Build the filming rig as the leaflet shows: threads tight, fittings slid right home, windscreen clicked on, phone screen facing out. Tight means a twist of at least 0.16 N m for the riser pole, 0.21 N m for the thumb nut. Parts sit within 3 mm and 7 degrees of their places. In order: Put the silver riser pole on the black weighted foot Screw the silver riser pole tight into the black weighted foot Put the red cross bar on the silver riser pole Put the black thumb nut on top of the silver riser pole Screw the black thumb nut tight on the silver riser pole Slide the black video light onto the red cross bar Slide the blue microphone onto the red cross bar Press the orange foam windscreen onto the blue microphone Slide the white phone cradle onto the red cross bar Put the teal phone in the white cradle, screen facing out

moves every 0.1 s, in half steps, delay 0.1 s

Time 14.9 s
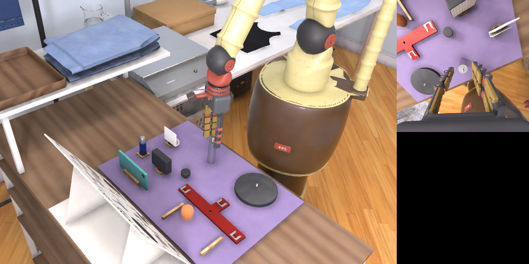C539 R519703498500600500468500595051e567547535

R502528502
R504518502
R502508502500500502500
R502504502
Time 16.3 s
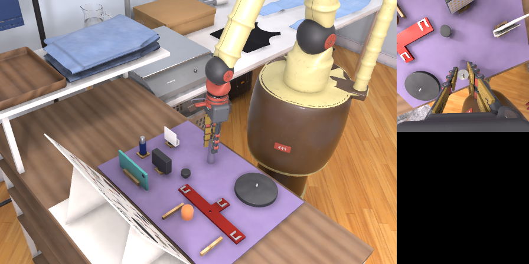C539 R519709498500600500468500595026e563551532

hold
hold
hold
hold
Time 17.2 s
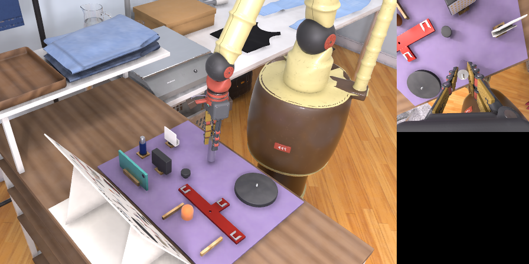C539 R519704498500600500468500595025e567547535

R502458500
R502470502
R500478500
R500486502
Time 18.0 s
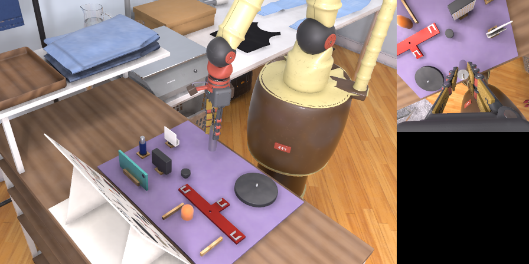C539 R519695498500600500468500595025e571544538

hold
R509496495500496500500
R519496486500492500500
R537498469500484500500
R552498457500478500500
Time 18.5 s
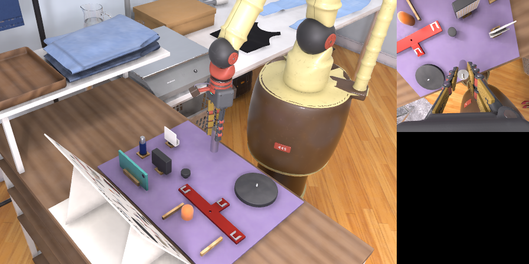C539 R523695495500600500463500593025e573544537

R568498442500472500500
R576498435498468500500
R579498431498464498500
R579496433498464498500
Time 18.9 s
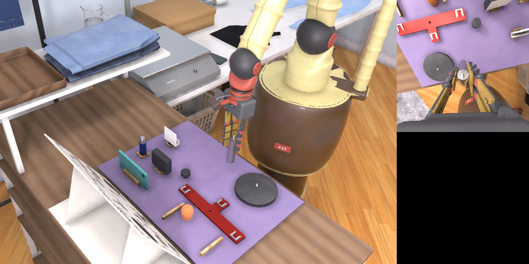C539 R538695481499600501443499582025e579544531

R572496436498468498500
R563498444498472498500
R550500456498478498500
R535502469498484498500
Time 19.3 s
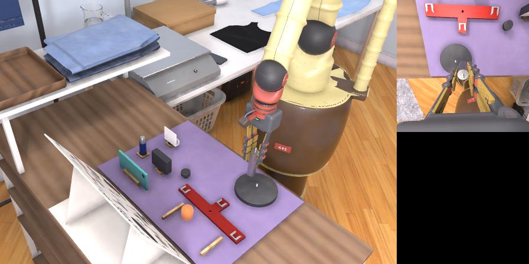C539 R550696470499600501428499569025e583544527

R520506484498490498500
R507510495
R500510500
R500504502498500500500
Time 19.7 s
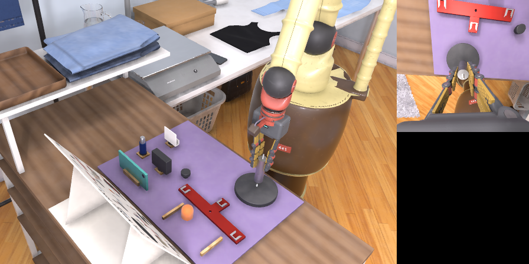C539 R554698466500600500424500565025e583546523

hold
hold
hold
hold
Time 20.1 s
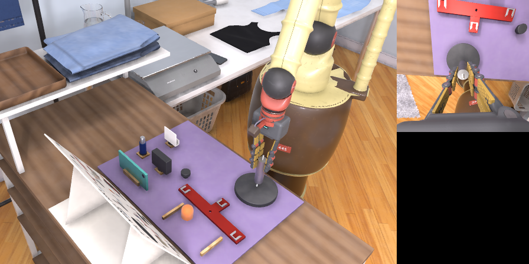C539 R554698466500600500424500565025e583546523

R498498502
hold
hold
R496496504
hold
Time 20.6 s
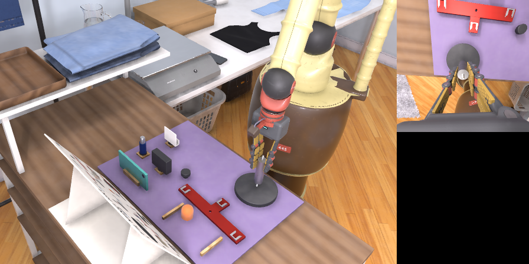C539 R554699466500600500424500565025e583546523

hold
R500498502
hold
R500500502
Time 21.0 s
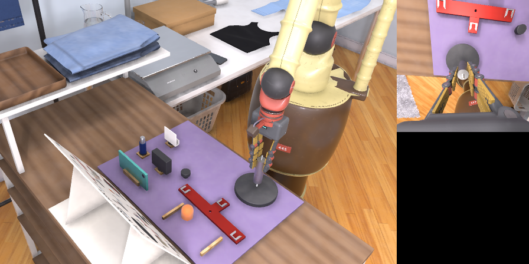C539 R554699466500600500424500565025e583546523

R500504502
R502510502
R502510502
R500508502
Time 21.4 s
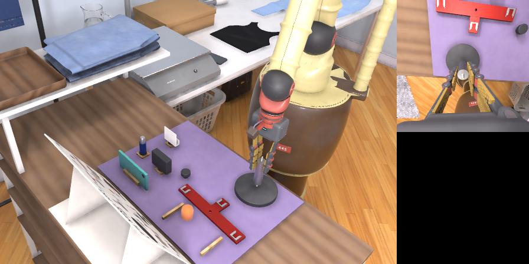C539 R554701466500600500424500565025e582547522

R500508502
R500508502
R500504502
hold
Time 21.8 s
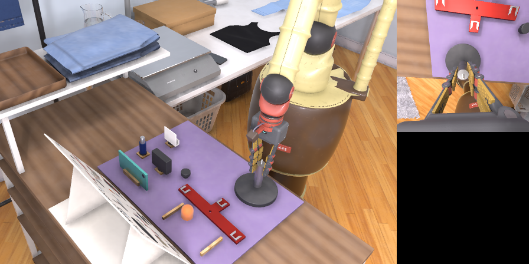C539 R554703466500600500424500565025e582548520

R500500502500500500500
hold
hold
R500500502500526500500
R500500502500556500500
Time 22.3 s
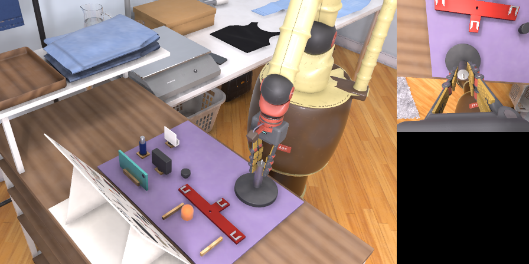C539 R554703466500600500428500570025e582548520

R498500502500586500500
R498500502500608500500
R498500502500622500500
R498500502502624500500
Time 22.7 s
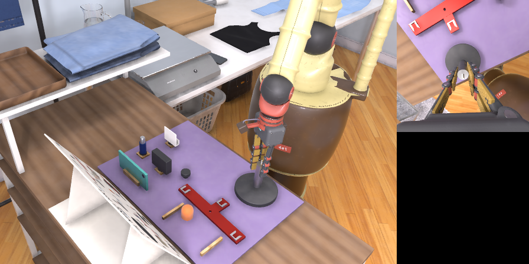C539 R554703466500600500493500600025e582548520

R498500502502624500500
R498500504500624500500
R498500504500624500500
R498500504502624500500
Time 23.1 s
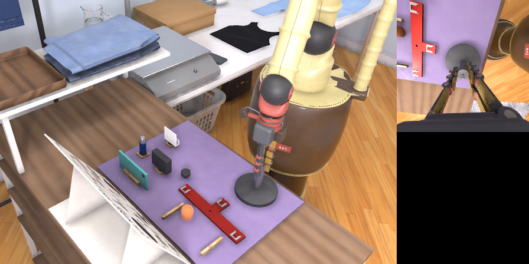C539 R554703466500600500574500568025e582548520

R500500504502622500500
R500500504502622500500
R500500504500624500500
R500500504500624500500
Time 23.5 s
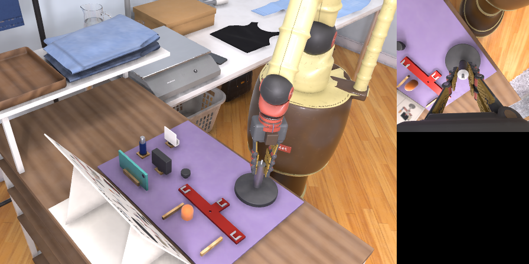C539 R554703466500600500599500485025e582548520

R500500504500624500500
R500500504500624500500
R500500504500624500500
R500500504500624500500
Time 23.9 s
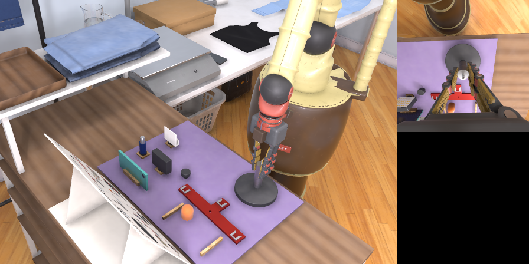C539 R554703466500600500550500414025e582548520

R500500504500624500500
R500500504500624500500
R500500502500622500500
R500500502500622500500
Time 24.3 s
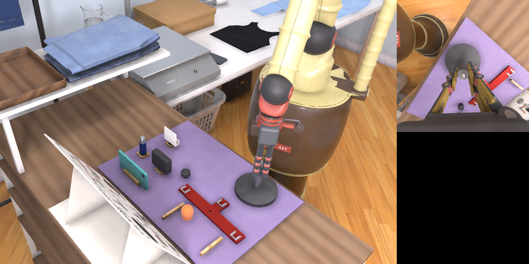C539 R554703466500600499475499403025e582548521

R500500502500624500500
R500500502500624500500
R500500502500624500500
R500500502500620500500
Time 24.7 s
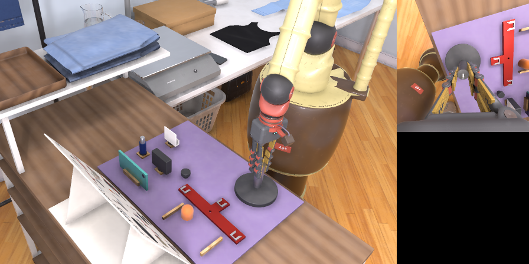C539 R554703466500600499409499459025e582548520

R500500502500600500500
R500500502500574500500
R500500502500542500500
hold
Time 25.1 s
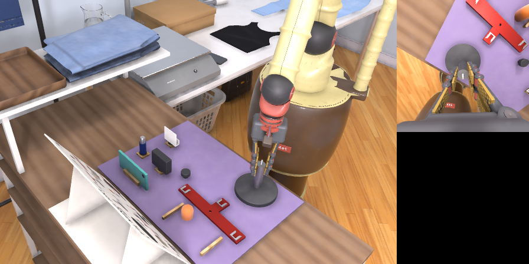C539 R554703466499600500402499522025e582548520

hold
hold
R500500502500500500515
R500500502500500500509
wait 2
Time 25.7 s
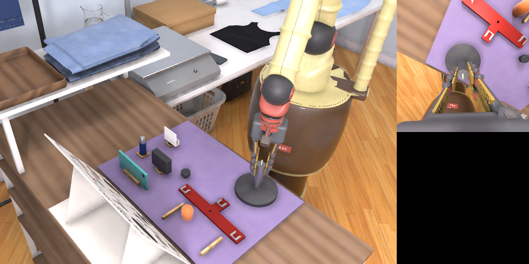C539 R554703466499600500403499525028e582548520

hold
hold
R500496504500486500500
R500496504500462498500
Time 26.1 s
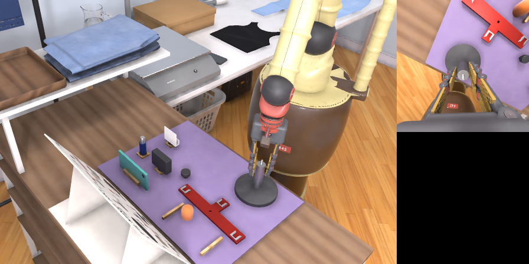C539 R554703466499600500403499524034e582549520

R498496502500432498500
R498496502500402498500
R500496502500384500500
R500496502500378500500
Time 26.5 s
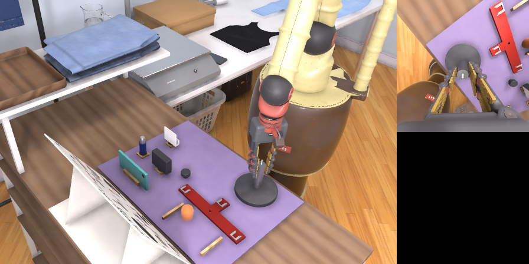C539 R554703466500600500405500468034e582549520

R500498502500378500500
R500498502500378498500
R500498504500378498500
R498496504498378498500
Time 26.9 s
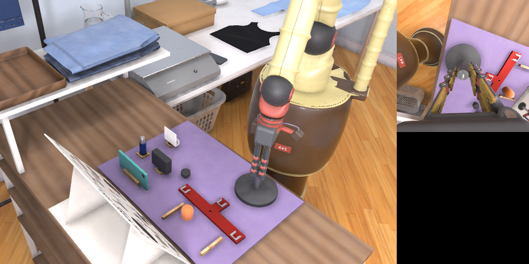C539 R554703466500600501476501403034e582549520

R500496504498378500500
R500496502500378500500
R500498502500378500500
R498498500500378500500
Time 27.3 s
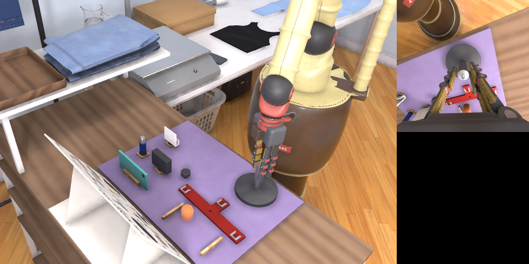C539 R554703466500600500561500421034e582549520

R500498502500378500500
R500496502500378500500
R500496504500378498500
R500496502500378498500
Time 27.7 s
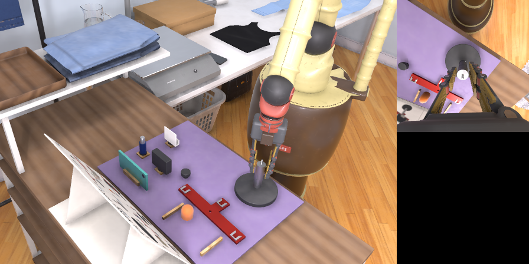C539 R554703466500600500600500498034e582549520

R500498502498378500500
R500498502498378500500
R500498504500378500500
R498496502500378500500
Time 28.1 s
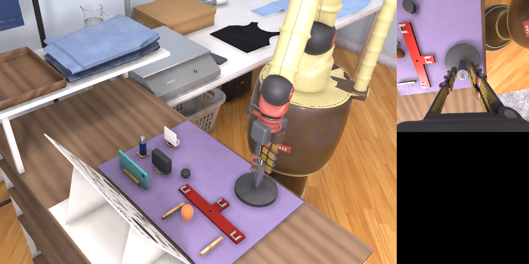C539 R554703466500600500573500569034e582549520

R500498502500378500500
R500498502500378500500
R500498502500378500500
R500496502498378498500
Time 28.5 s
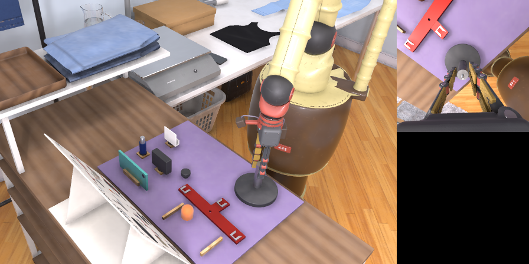C539 R554703466500600500481500598034e582549520

R500496502498390498500
R500496504500414500500
R500498504500444500482
R500498502500474500500
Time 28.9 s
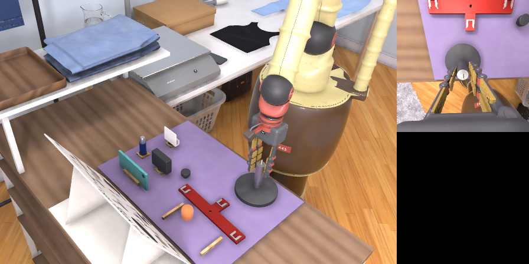C539 R554703466500600500428500569034e582549520

hold
hold
hold
hold
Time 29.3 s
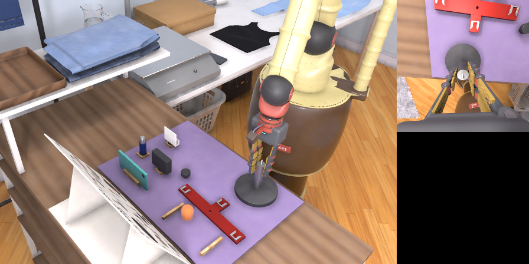C539 R554703466500600500424500565026e582549520

hold
hold
hold
hold
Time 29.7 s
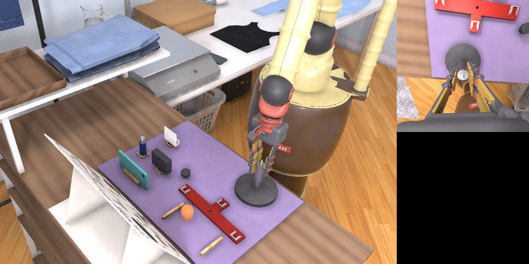C539 R554703466500600500424500565025e582549520

R500496504500514500500
R500498504500540500500
R500498504500570500500
R500498504500598500500
